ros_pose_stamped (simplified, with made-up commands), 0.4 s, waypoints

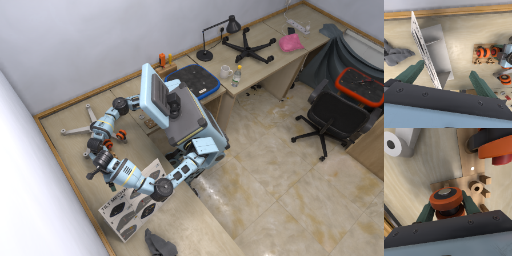R 620 -61 798, 0 1 -100, -96 -28 0, 58. L 571 239 1081, 0 0 -100, 0 -100 0, 110. Base. Camera 483 898 2333, -28 -53 -80, -92 38 7
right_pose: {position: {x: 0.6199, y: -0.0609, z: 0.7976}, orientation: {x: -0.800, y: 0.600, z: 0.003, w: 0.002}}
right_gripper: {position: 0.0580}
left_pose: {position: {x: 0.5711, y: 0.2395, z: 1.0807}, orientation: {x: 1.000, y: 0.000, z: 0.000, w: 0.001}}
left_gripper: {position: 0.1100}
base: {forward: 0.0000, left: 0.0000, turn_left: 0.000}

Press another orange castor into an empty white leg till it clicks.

right_pose: {position: {x: 0.6197, y: -0.0611, z: 0.8300}, orientation: {x: -0.800, y: 0.600, z: 0.003, w: 0.002}}
right_gripper: {position: 0.0480}
left_pose: {position: {x: 0.5710, y: 0.2394, z: 1.0804}, orientation: {x: 1.000, y: 0.000, z: 0.000, w: 0.001}}
